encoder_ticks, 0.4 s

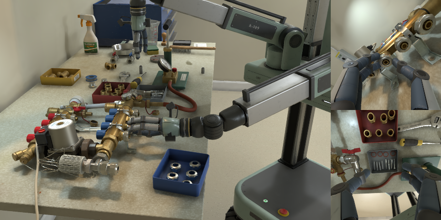R joints 26 109 235 0 -110 109, 605 -439 952, -1 0 -100, -71 -71 0, 70, tips 0 -44 144, 12 43 145, -12 43 145. L joints -11 78 226 101 -33 -64, 848 -115 827, 73 -68 -7, -49 -45 -75, 24, tips 0 22 145, 12 -20 146, -12 -18 146. Torso joints 472. Camera 1353 737 1361, -54 -73 -43, -80 60 -1
2342,3291,235,2047,800,3291,70,0,-44,144,12,43,145,-12,43,145,1925,2934,226,3200,1673,1316,24,0,22,145,12,-20,146,-12,-18,146,472

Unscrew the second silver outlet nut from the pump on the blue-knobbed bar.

2342,3291,235,2047,800,3291,70,0,-44,144,12,43,145,-12,42,145,1925,2933,225,3210,1674,1110,30,0,26,146,12,-24,146,-12,-21,146,472
